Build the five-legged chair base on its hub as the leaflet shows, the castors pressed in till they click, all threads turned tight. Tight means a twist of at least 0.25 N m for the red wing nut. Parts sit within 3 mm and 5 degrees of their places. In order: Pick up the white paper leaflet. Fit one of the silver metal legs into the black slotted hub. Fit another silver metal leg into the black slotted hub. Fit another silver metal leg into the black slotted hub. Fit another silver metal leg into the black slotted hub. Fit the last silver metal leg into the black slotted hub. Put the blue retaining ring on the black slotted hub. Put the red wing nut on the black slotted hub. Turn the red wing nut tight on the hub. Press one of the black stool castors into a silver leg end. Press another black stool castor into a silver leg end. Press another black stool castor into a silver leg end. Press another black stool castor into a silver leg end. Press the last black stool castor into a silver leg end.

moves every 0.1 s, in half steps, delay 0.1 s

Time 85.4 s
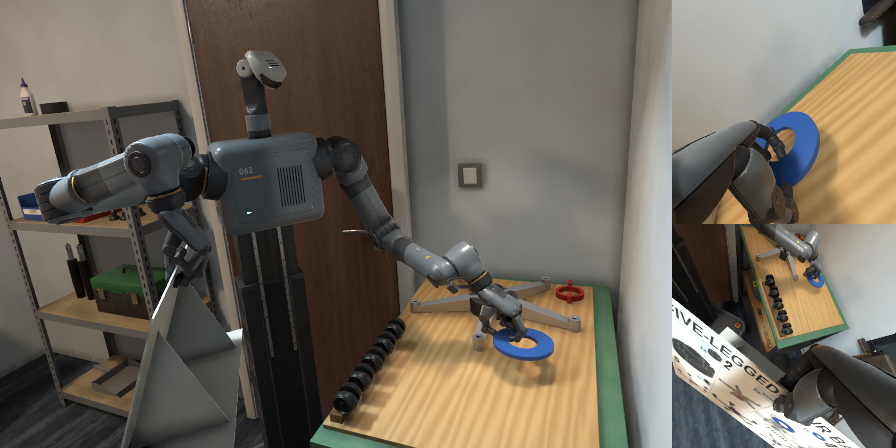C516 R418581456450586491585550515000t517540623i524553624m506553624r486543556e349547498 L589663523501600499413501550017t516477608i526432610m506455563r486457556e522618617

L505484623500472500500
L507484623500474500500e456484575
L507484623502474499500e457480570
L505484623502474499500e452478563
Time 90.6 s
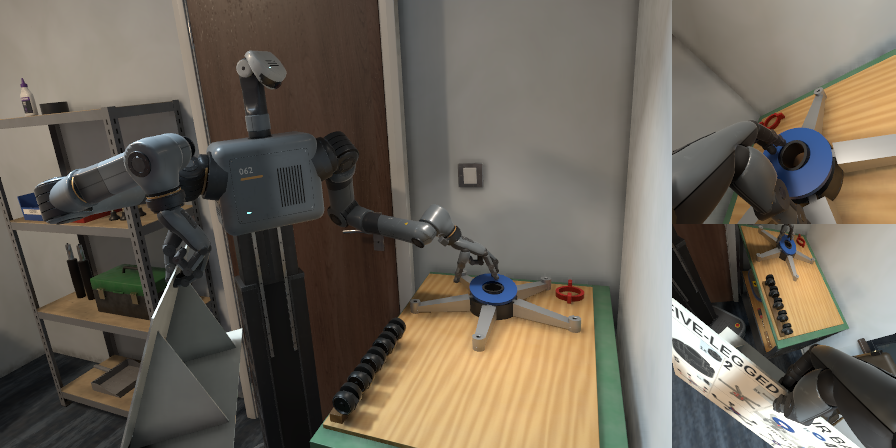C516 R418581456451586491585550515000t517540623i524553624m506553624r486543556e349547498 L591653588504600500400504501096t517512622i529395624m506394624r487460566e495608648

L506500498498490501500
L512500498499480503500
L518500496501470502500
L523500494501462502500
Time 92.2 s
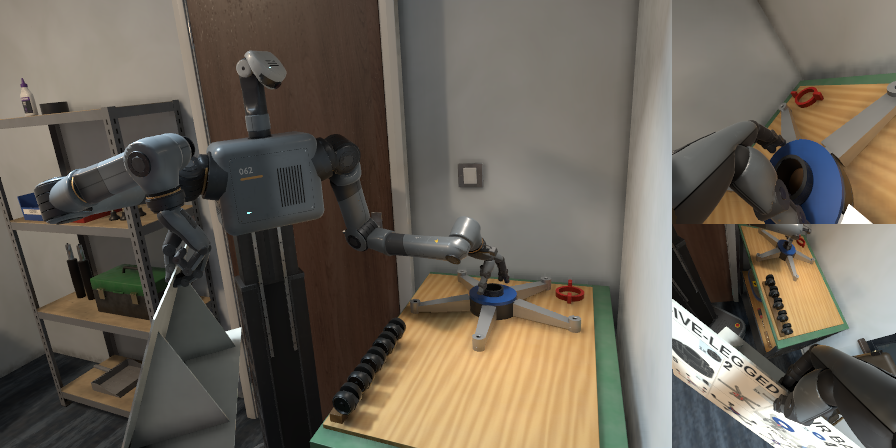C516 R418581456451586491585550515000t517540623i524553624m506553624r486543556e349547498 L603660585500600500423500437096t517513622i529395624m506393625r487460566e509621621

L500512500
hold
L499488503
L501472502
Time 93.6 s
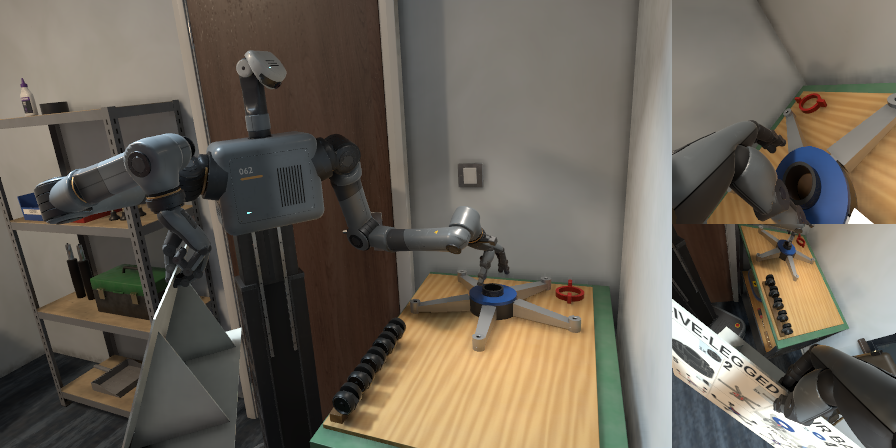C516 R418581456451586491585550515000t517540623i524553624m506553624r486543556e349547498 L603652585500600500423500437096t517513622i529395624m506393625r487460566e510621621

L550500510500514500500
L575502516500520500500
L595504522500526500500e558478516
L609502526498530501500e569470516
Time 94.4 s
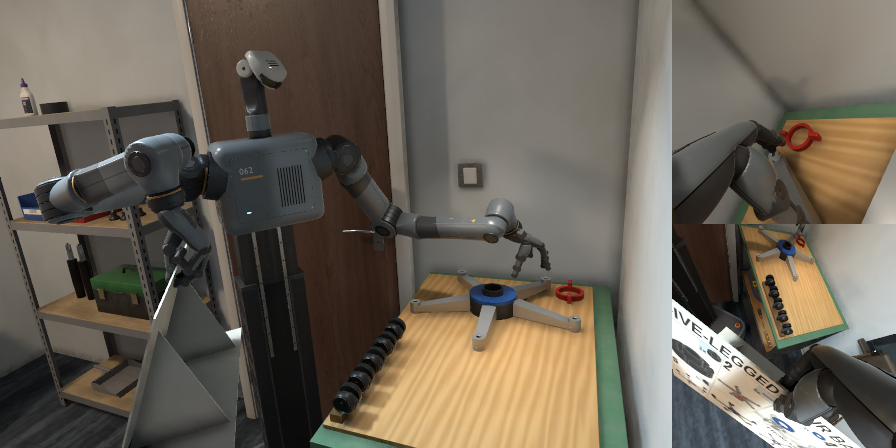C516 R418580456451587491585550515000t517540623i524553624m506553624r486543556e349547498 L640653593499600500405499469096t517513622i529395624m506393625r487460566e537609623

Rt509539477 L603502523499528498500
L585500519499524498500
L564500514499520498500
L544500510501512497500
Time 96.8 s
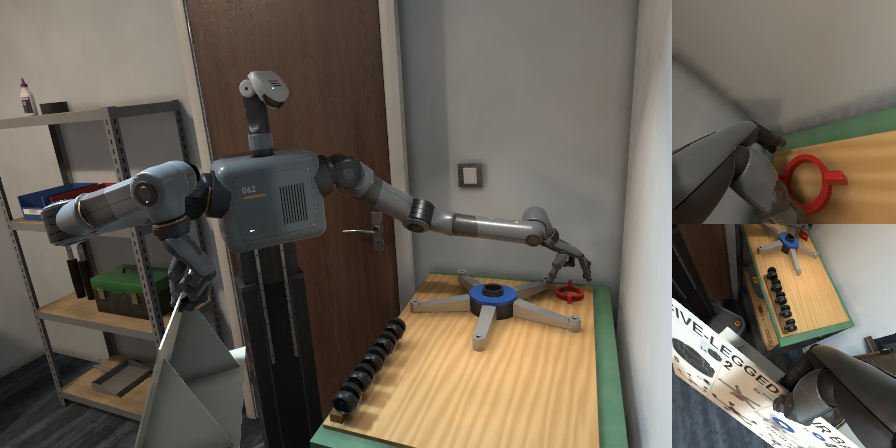C516 R418593455450586491585550515000t517540623i524553624m506553624r486543556e349560498 L666666598500600500400500493096t517513622i529395624m506393625r487460567e554608614

L499544496
L500538500
L500526500
L501512502
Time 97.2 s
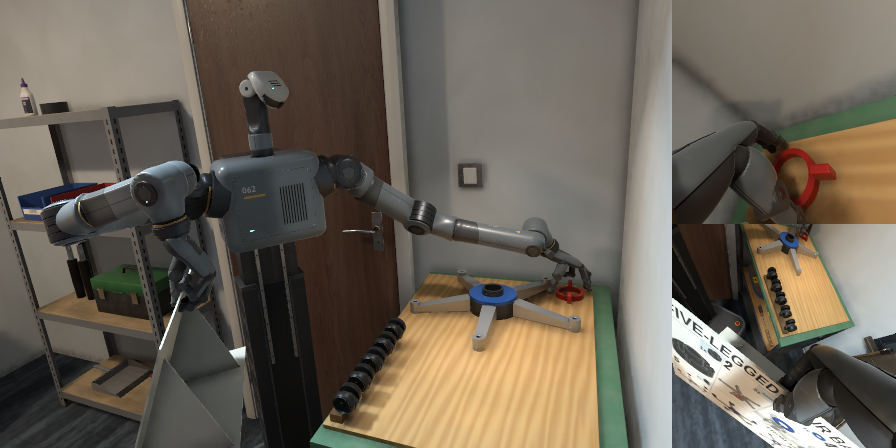C516 R418593455450586491585550515000t517540623i524553624m506553624r486543556e349560498 L666675596500600499400500494096t517513622i529395624m506393625r487460567e555609609

hold
L500498500
hold
Lt500497501i500503501m500503500
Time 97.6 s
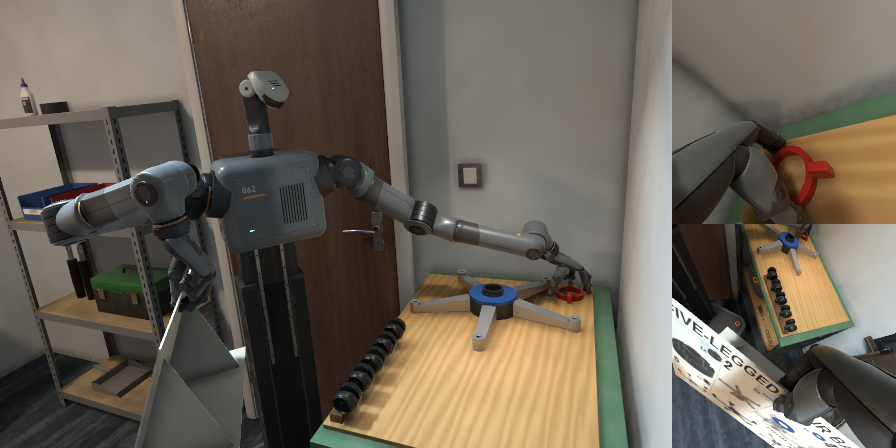C516 R418593455450586491585550515000t517540623i524553624m506553624r486543556e349560498 L666676596500600499400500494096t517513622i529395624m506393625r487460567e555609609

Lt500492502i499508501m500508500
Lt500488502i499511501m500512500
Lt500490501i499509499m500512500
Lt500490500m500505500
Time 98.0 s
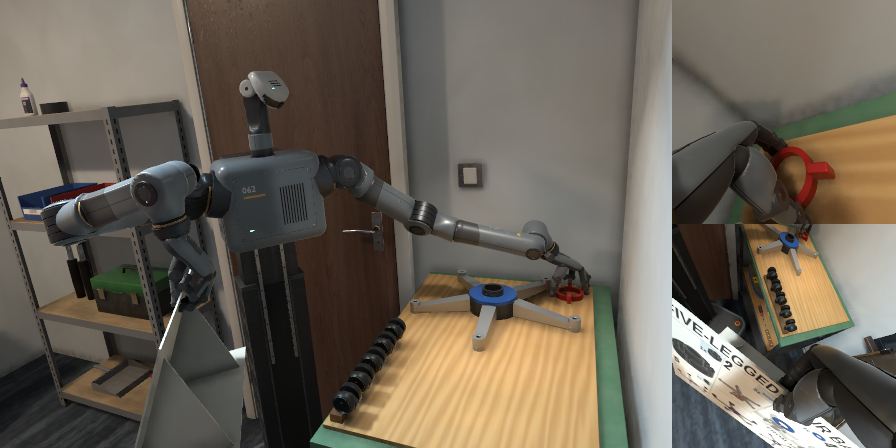C516 R418593455450586491585550515000t517540623i524553624m506553624r486543556e349560498 L666676596500600499400500494080t517502624i528408626m506405625r487460567e555609609

Lt500502500i500495499m500505500
Lt500497500i500501500m500503500
Lt501486501i500507501m500508500r500500498
Lt501474500i499513501m500511499r500500497
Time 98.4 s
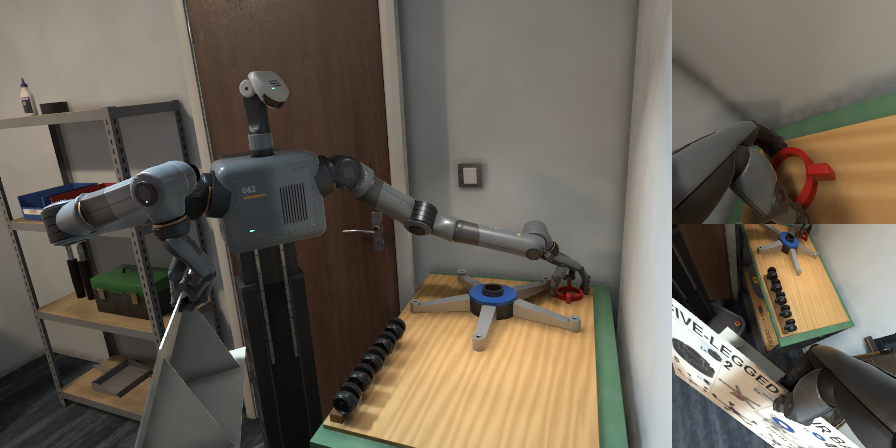C516 R418593455450586491585550515000t517540623i524553624m506553624r486543556e349560498 L666676596500600499400500494076t517500624i528408625m506408625r487460566e555609609

Lt501473500i499512501m500513499
L498496501t501473499i499513500m500515498r500500497
L496478499r500500497
L484460497500498500500i499513500r500500497
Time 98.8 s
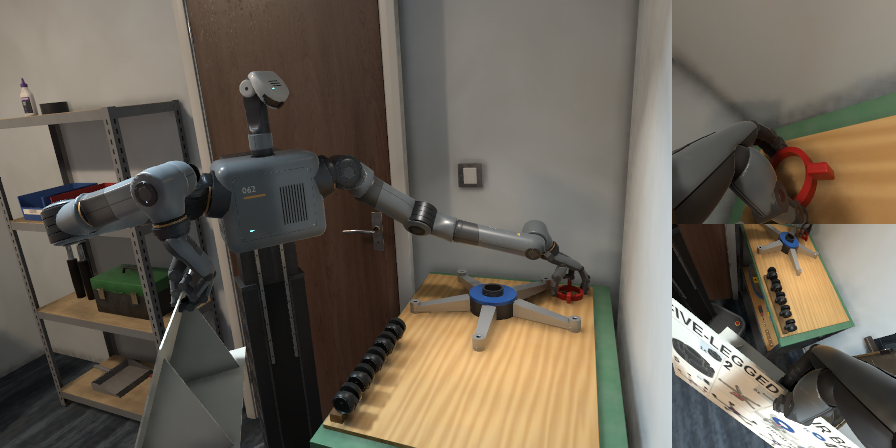C516 R418593455450586491585550515000t517540623i524553624m506553624r486543556e349560498 L666675596500600499400500494074t516499624i528409625m506408624r487460563e554609609

L458448494500494500500r500500497
L430444488501490502500
L408448485500488500500r500499497
L392456482500488500500
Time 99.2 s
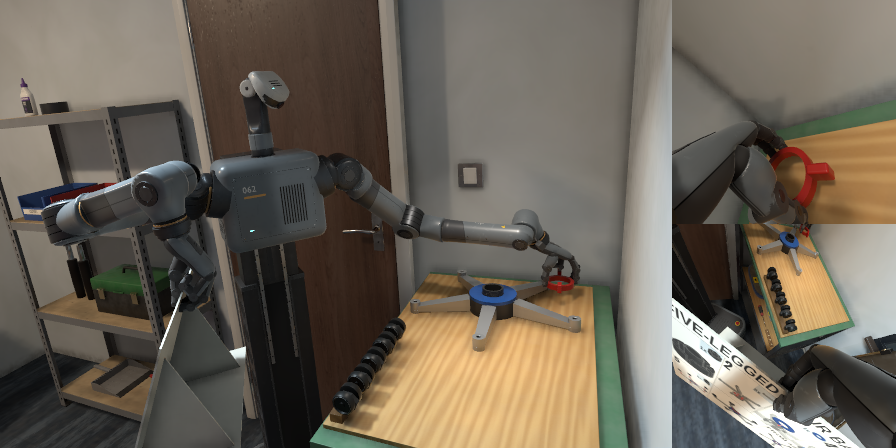C516 R418593456450586491585550515000t517540623i524553624m506553624r486543556e349560498 L652663594501600500401501488074t516499624i528409625m506408624r487459559e542617623

L388462482501486502500
L389464479501486502500r500499499
L389464479499486503500e435524525
L389464479499486503500e438518522
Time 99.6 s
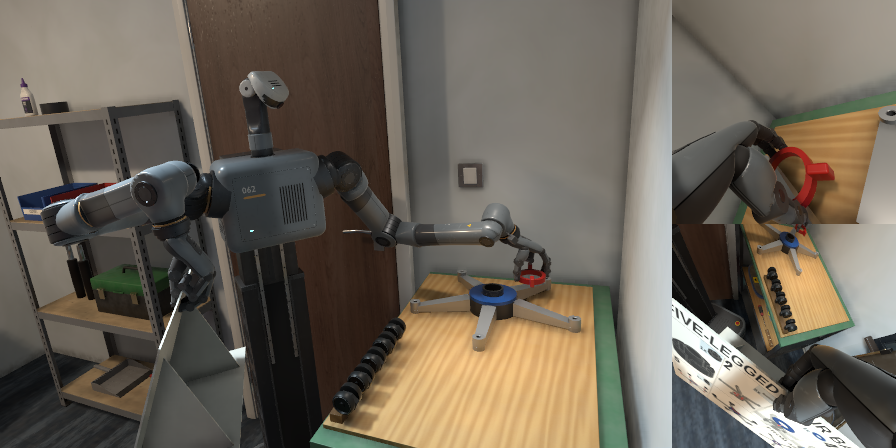C516 R418593455450586491585550515000t517540623i524553624m506553624r486543556e349560498 L628654589501600499403501477074t516499624i528409625m506408624r487458557e526624630

L393468480501486502500e443516513
L402476481501488502500
L423496485501490504500
L443514488499494504500
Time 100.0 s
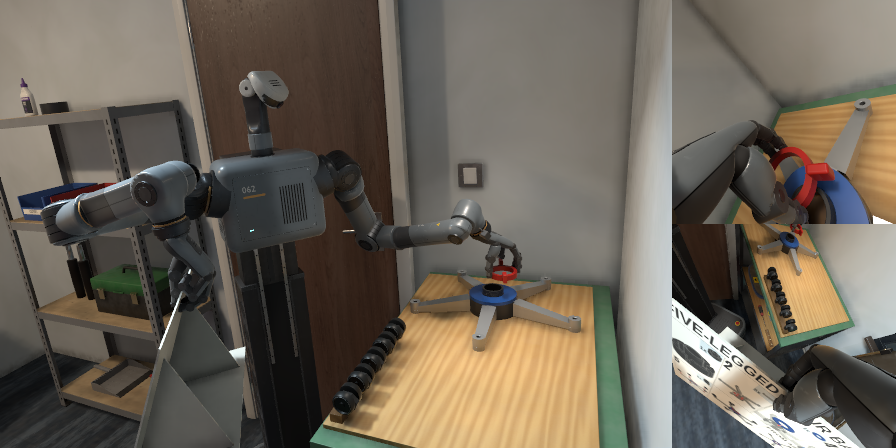C516 R418593455450586491585550515000t517540623i524553624m506553624r486543556e349560498 L607649586501600500405501468074t516499624i528409625m506408624r487458557e514627633

L468524494
L487524498
L496516499
hold
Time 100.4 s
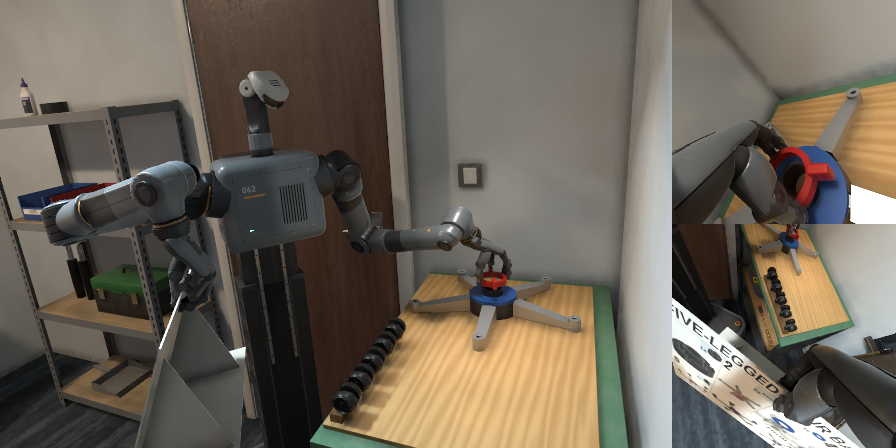C516 R418593456450586491585550515000t517540623i524553624m506553624r486543556e349560498 L603654585500600499405500468074t516499624i528409625m506408624r487458557e510628633

L500500500500498500500
hold
hold
L501500502
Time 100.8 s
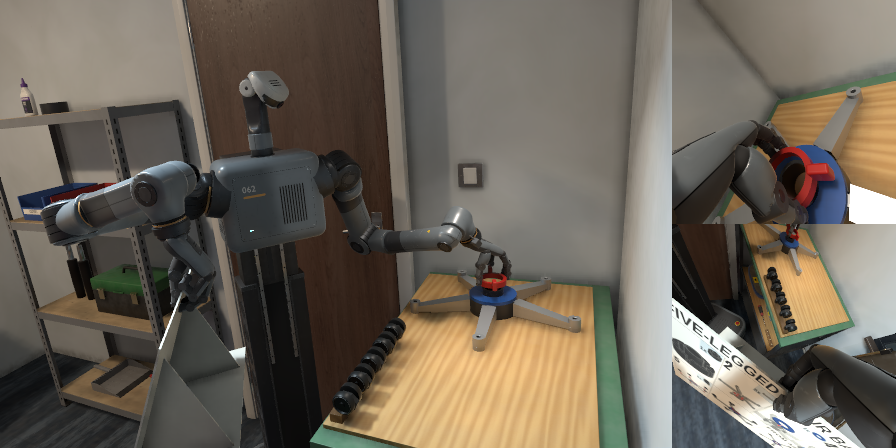C516 R418593455451586491585550515000t517540623i524553624m506553624r486543556e349560498 L602654585500600499406500467074t516499624i528409625m506408624r487458557e510629632

hold
hold
L505510502498500505500
L508518506493500509500
L506518504
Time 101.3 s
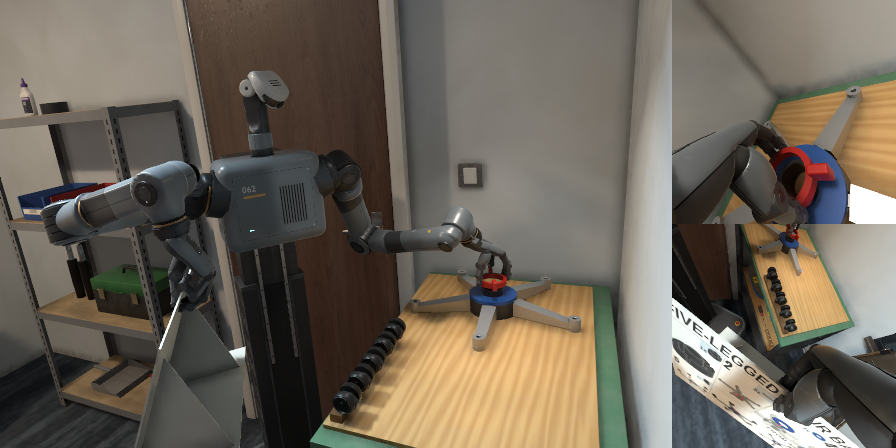C516 R418593455451586491585550515000t517540623i524553624m506553624r486543556e349560498 L603655585497600498406497467074t516499624i528409625m506408624r487458557e511629632

R501498502t507539477i498474485 L501514502
L498510501
L498508501501500497500
L497506499502500495500
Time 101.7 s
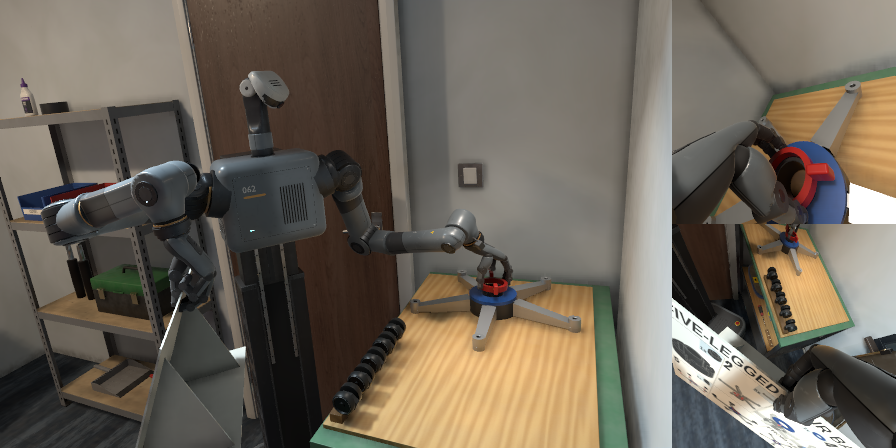C516 R418593456451586491585550515000t517540623i524553624m506553624r486543556e349560498 L603658586496600496406495467074t516499624i528409625m506408624r487458557e510629632

L497504499504500492500
L498508501502500493500
L499510503
L498508501
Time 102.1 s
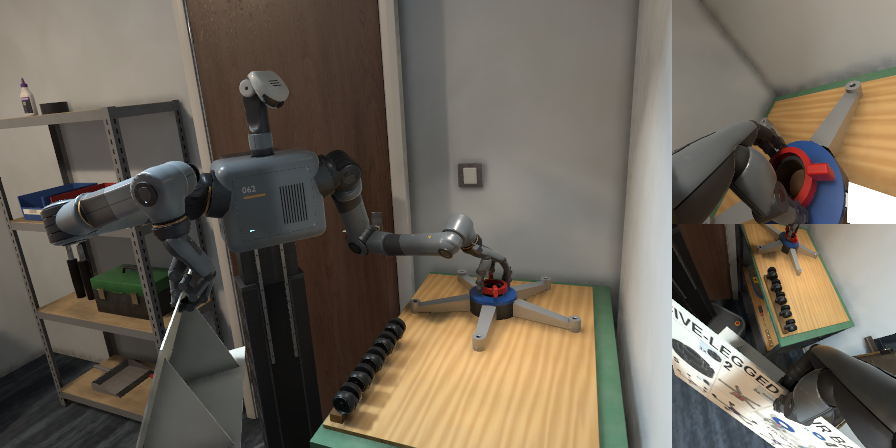C516 R418593456450586491585550515000t517540623i524553624m506553624r486543556e349560498 L603660585501600498406500467074t516499624i528409625m506408624r487458557e508629632

hold
hold
Lt501486501i500506501m500507500
L500500500t500499500i500500501m500501500
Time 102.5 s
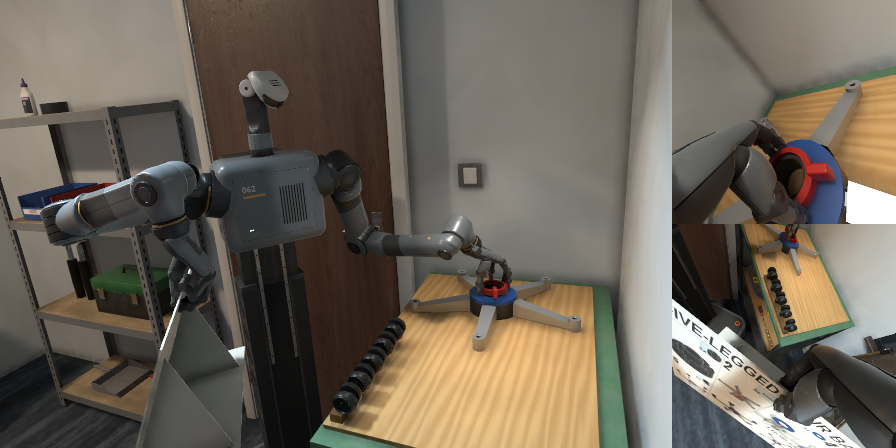C516 R418593456451586491585550515000t517540623i524553624m506553624r486543556e349560498 L603660585501600498406500467076t516499624i528408625m506407624r487458557e508629632

Lt500501500i500499500m500499500
L501498502501500497500t500502500i500499500m500499500
L494490508507500489500t500502500i500498500m500498500e491494516
L491484516513500476500t500502500i500497500m500497500e478490527
L490482531516500467500t500508499i501491499m500491500r500501504
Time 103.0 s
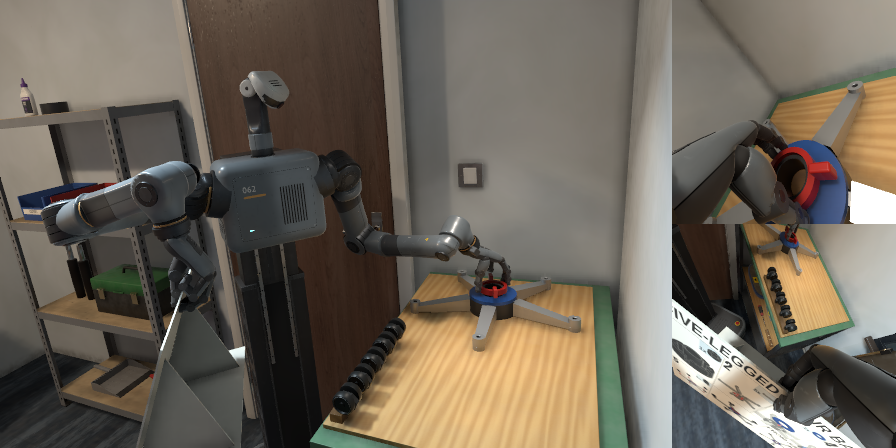C516 R418593455450586491585550515000t517540623i524553624m506553624r486543556e349560498 L603658587510599503406510467082t516503624i528405625m506405624r487458557e505628635

L493484547515500463500t500510498i501490499m500488500r500502506
L508486554510502469500i501491498r500502506
L525492555505502479500r500501505
L547498549503500490500r500500504e511486519
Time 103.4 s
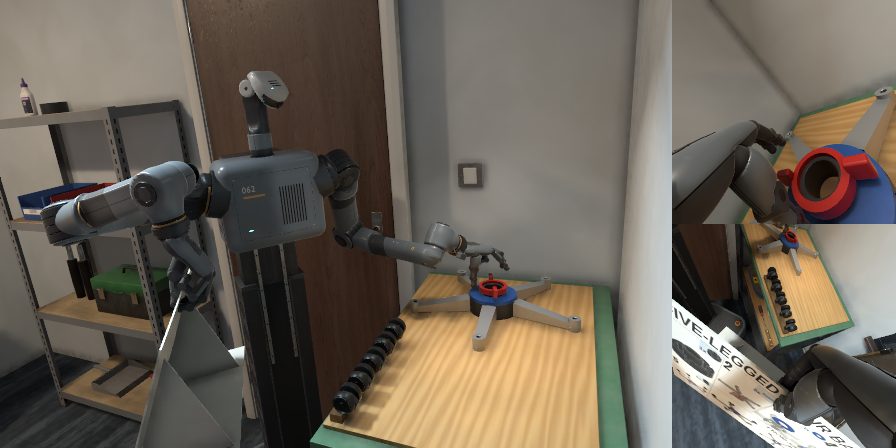C516 R418593456451587491585550515000t517540623i524553624m506553624r486543556e349560498 L605655598531594511411533469096t516512622i529394623m506394624r487460564e497624642

L565502541e537492508
L577502520t501500500e555500494
L577500496r500500501e565504480
L570500469e567508466
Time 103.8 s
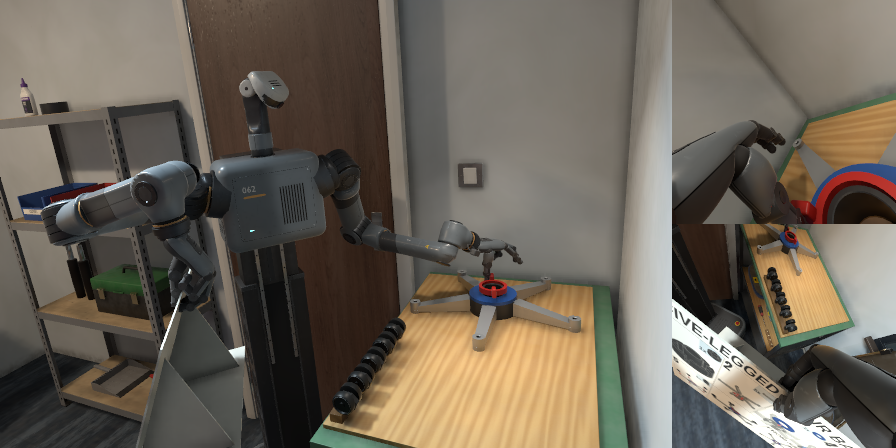C516 R418593456451586491585550515000t517540623i524553624m506553624r486543556e349560498 L620656603532594511411534469096t517514621i529394623m506393624r487460566e508624642

L559500450e563512457
L538500434e551514453
L518500424e538514451
L492500422e519514457
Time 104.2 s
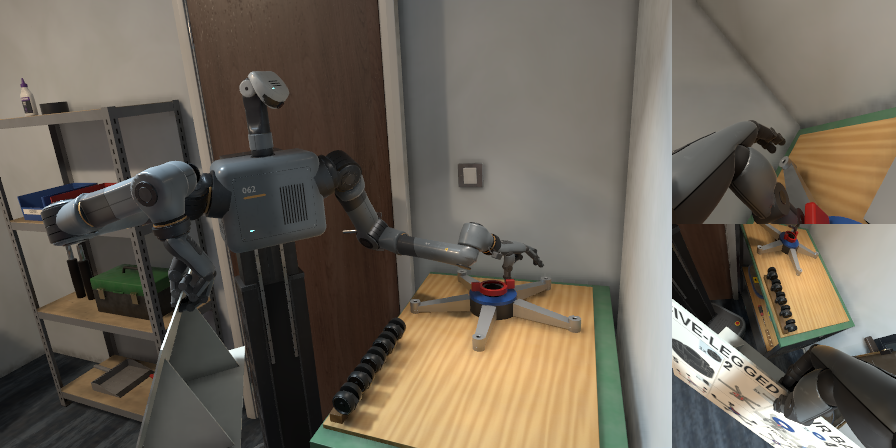C516 R418593456450586491585550515000t517540623i524553624m506553624r486543556e349560498 L629656589532594512411534469096t516513622i529393623m506393624r487460567e520626632

L469500428e501516466
L446500443e481514481
L432500462t501500500e467512497
L424500488e452508515
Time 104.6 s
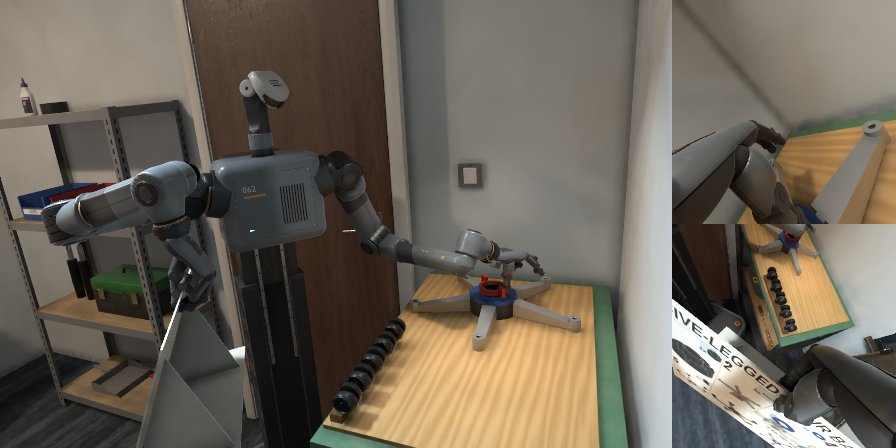C516 R418593455450586491585550515000t517540623i524553624m506553624r486543556e349560498 L619655577533594512411535469096t517512622i529393623m506393624r487460567e517629627

L424500512e445502530
L430500537t500501499e440492542
L443500556e439484551
L467500569e448476552
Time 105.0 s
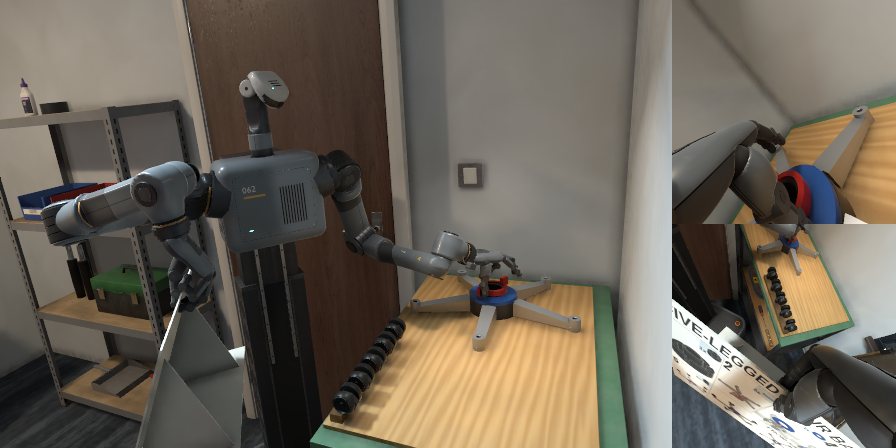C516 R418593455450586491585550515000t517540623i524553624m506553624r486543556e349560498 L604655583533594511411535469096t518511622i529393623m506393624r487460567e504628636

L489500578t499500499e460472550
L514500578t499499500e478474541
L535500570t499496501e500478530
L557500554e524486515
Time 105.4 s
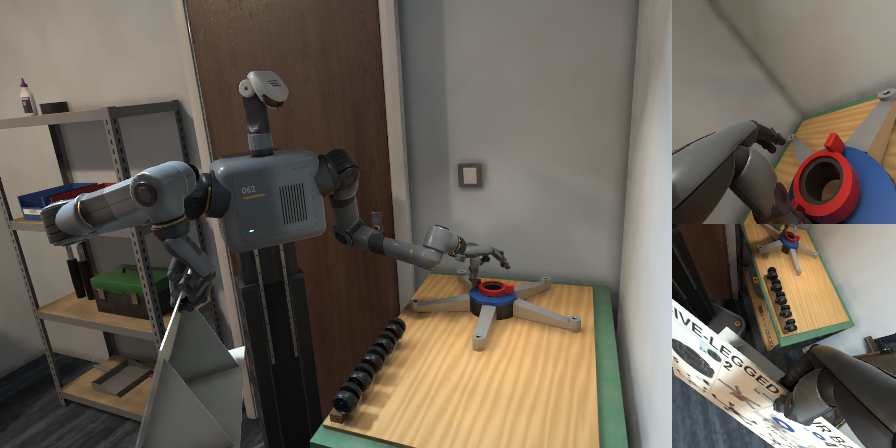C516 R418593456451586491585550515000t517540623i524553624m506553624r486543556e349560498 L606655599532594511411534469096t518511621i529393623m506393624r487460567e499622645

L572500536t499496501e543494502
L577500509e559504486
L575500484e567508473
L567500460t500499500e565510462
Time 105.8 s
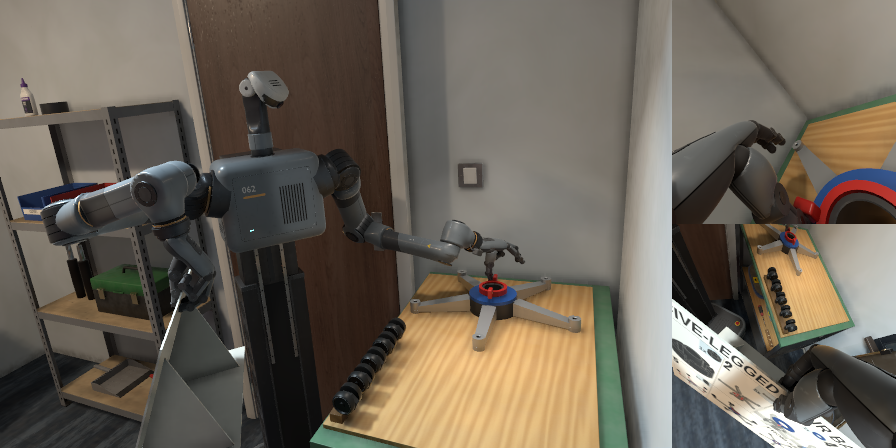C516 R418593456451586491585550515000t517540623i524553624m506553624r486543556e349560498 L622656602532594511411534469096t517509622i529393623m506393624r487460567e511623642

L552498444e560512454
Rt509539477 L530500428e546514450
L507500421e530516453
L481500426e512516462
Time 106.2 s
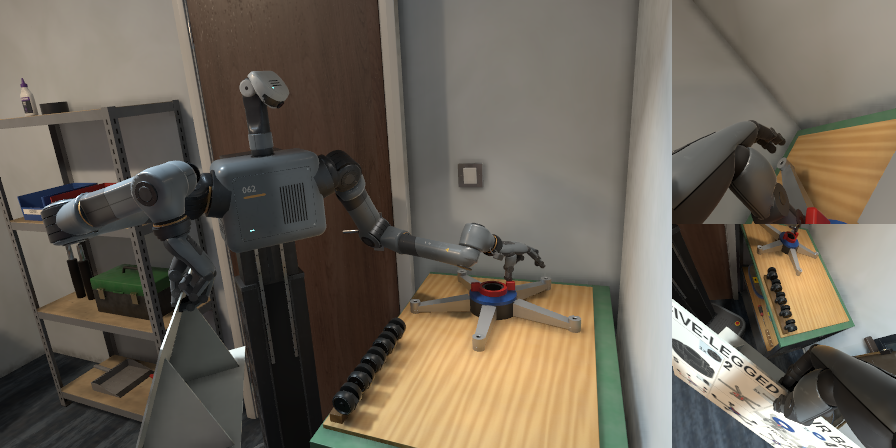C516 R418593456451586491585550515000t517540623i524553625m506553624r486543556e349560498 L629655587532594512411534469096t516508622i529393623m506393624r487460567e521625632

L458502434e495516472
L441500451t502500500
L429500472
L423500497
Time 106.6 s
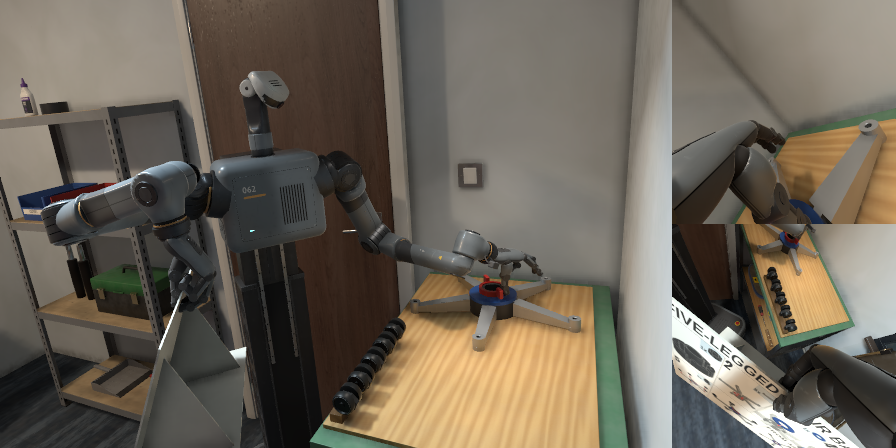C516 R418593455450586491585550515000t517540623i524553624m506553624r486543556e349560498 L617655577533594512411535469096t518507622i529393623m506393624r487460567e517629629

L427500517t501500500
L455500516
hold
Lt499502500
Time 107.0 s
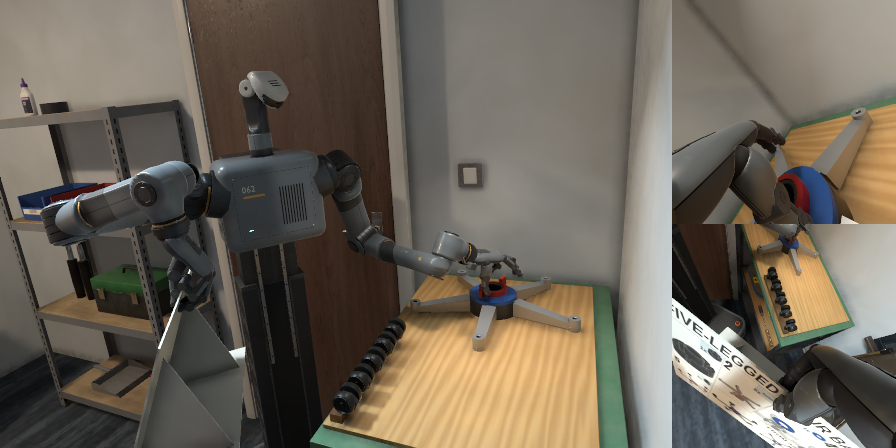C516 R417593456451586491585550515000t517540623i524553625m506553624r486543556e349560498 L607655579533594511411535469096t519507622i529393623m506393624r487460567e509629633

Lt499503500
Lt498505500
Lt499504500
hold
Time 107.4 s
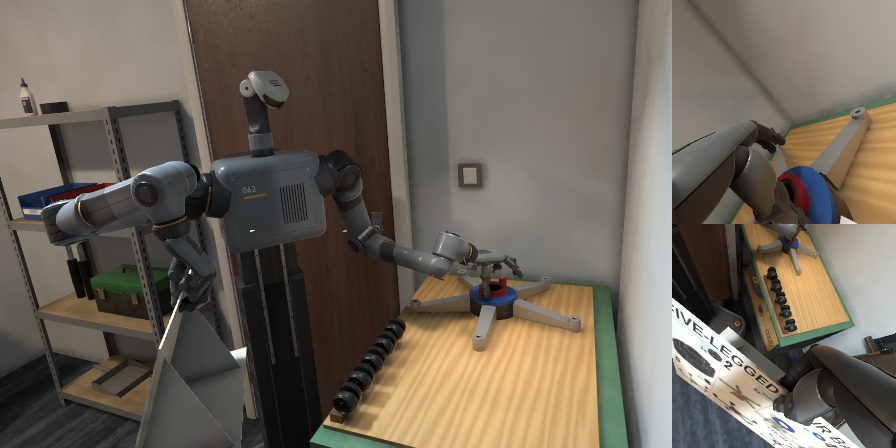C516 R418593455451586491585550515000t517540623i524553625m506553624r486543556e349560498 L607655579532594511411534469096t517512622i529393623m506393624r487460567e509629633

L501500502
hold
L489500517t499501499e491492518
L471500544e468482541
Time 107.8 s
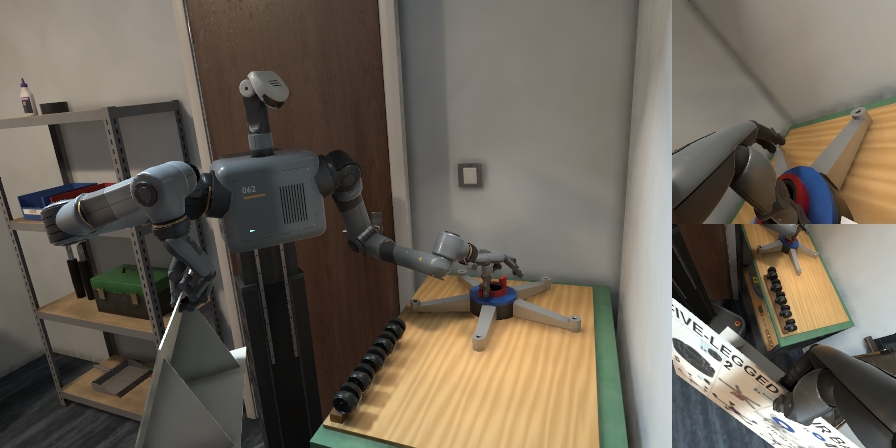C516 R418593455450586491585550515000t517540623i524553625m506553624r486543556e349560498 L607656580532594512411534469096t518513622i529393623m506393624r487460567e508628634

L468498566e453476553
L483498580e456472551
L511498579e475472543
L535500570t498500500e496476531
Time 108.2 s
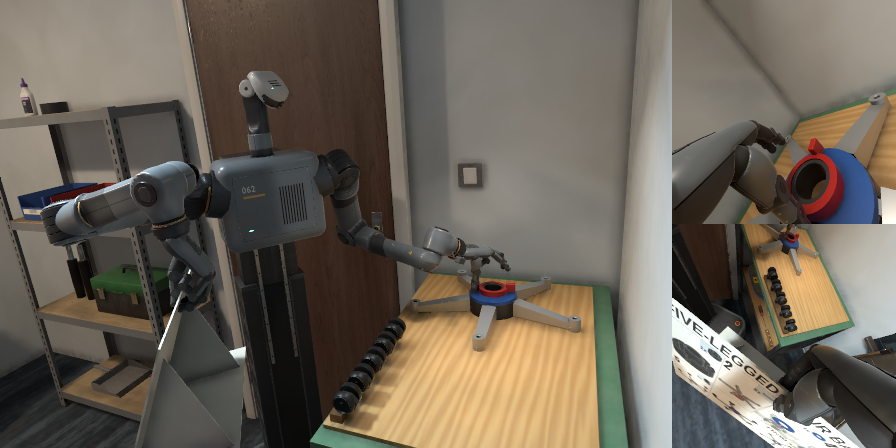C516 R417593456451587491585550515000t517540623i524553624m506553624r486543556e349560498 L603655595532594511411534469096t517514621i529393623m506393624r487460567e500622645

L555500555e521484518
L569502535e541494503
L576500512e555502487
L576500488t500498500e565508473
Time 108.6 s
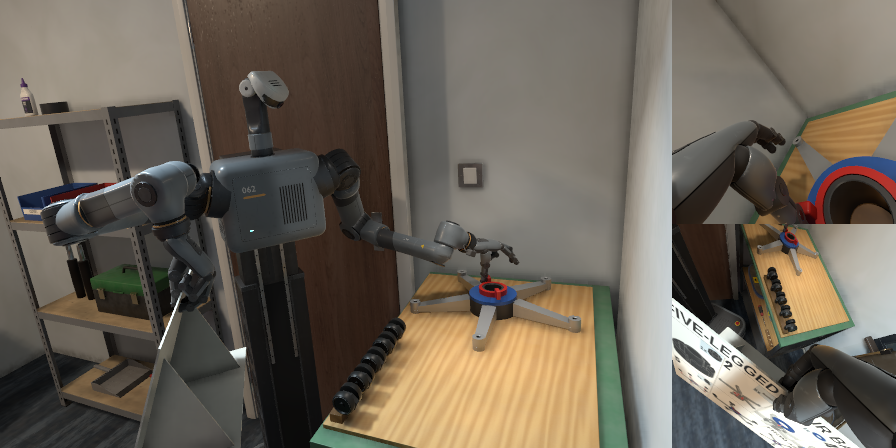C516 R418593456451586491585550515000t517540623i524553625m506553624r486543556e349560498 L617656603532594511411534469096t516514621i529393623m506393624r487460567e508621646

L568500464e565512462
L554500443e560514454
L533500429t501499500e548514449
L509500423t501502499e532516451
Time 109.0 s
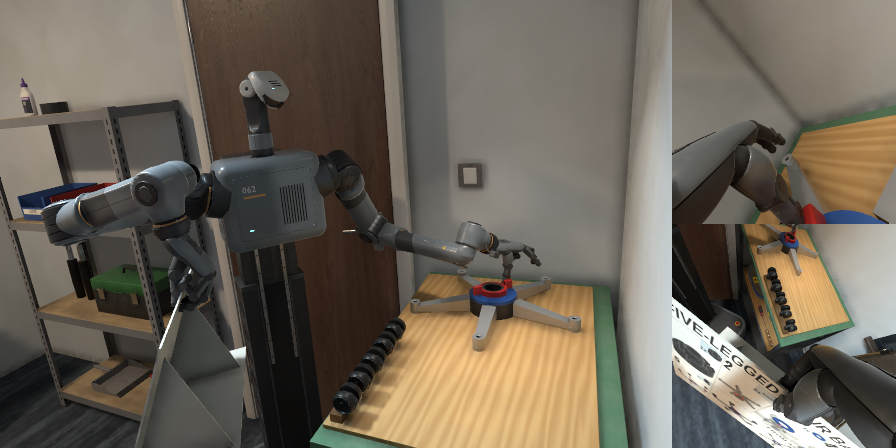C516 R418593456451586491585550515000t517540623i524553625m506553624r486543556e349560498 L629656592532594512411534469096t515513621i529393623m506393624r487460567e520623636

L484500423t501504498e513516459
L460498433e496516472
L441498451t502503499e479514488
L428500470e465512502
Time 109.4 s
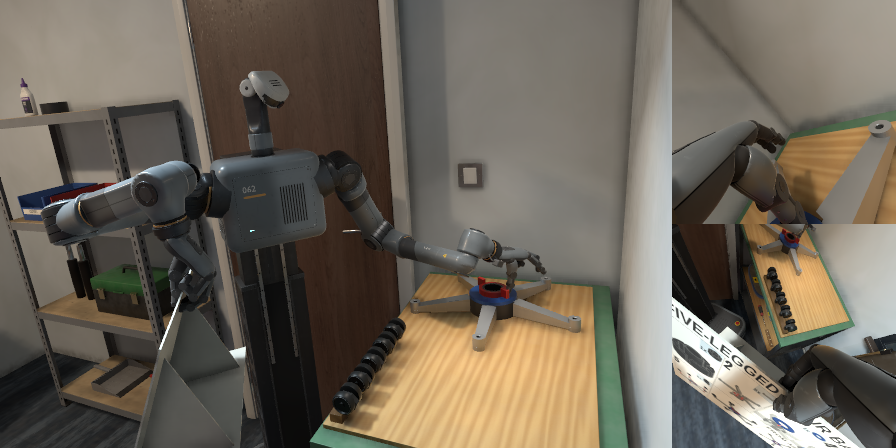C516 R418593455450586491585550515000t517540623i524553625m506553624r486543556e349560498 L624655579533594512411535469096t516515619i529393623m506393624r487460567e522626630

L424500495e453506518
L424500518e444498534
L434500542e442490546
L452500561e443480554
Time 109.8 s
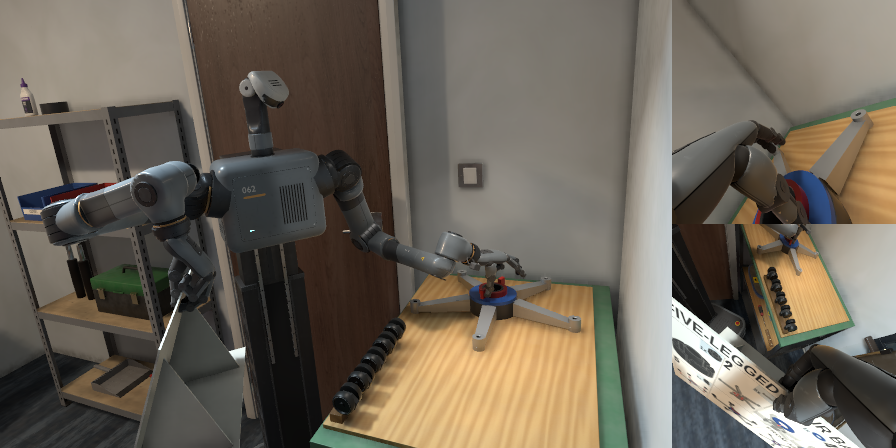C516 R418593455450586491585550515000t517540623i524553625m506553624r486543556e349560498 L606655581533594511411535469096t518516619i529393623m506393624r487460567e509626637

L473500573e451472553
L496500580t498501499e464470549
L522500575e484474539
L544500565t498500500e505480526
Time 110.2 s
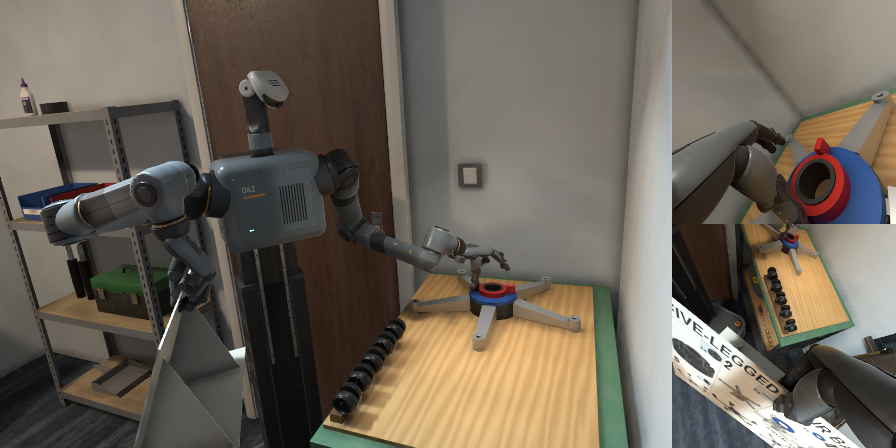C516 R418593456451586491585550515000t517540623i524553625m506553624r486543556e349560498 L604655597532594511411534469096t517517618i529393623m506393624r487460567e501621647

L555500549e521488512
L557500531e532494501
L547500513t499499500
L531500504
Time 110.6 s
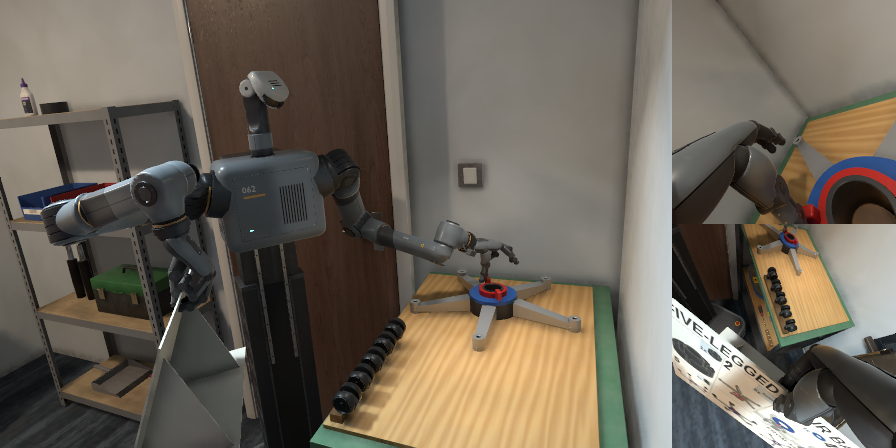C516 R418593456451586491585550515000t517540623i524553625m506553624r486543556e349560498 L616656604532594511411534469096t516518618i529393623m506393624r487460567e507619648

L490500491
L436498474t500500501
L416502459499500503500t501498502e458506500
L438504450497500510500t501497503
